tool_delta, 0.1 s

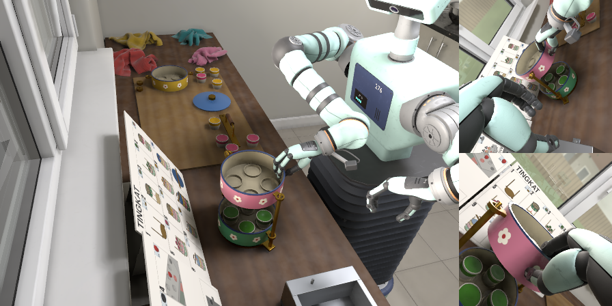R 173 613 688, -39 92 -6, -91 -40 -14, 0, tips 14 42 101, 18 51 106, 4 51 106. L 346 522 490, -7 100 4, 86 9 -50, 38, tips 13 -14 104, 18 -65 105, 4 -65 105. Base. Camera 796, 3 62 78, 100 -5 0

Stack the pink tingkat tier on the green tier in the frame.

R500494514499500500501t502511494i499495499m500494498 L500500500500500500501t500500500i500500500m500500500 B500500500
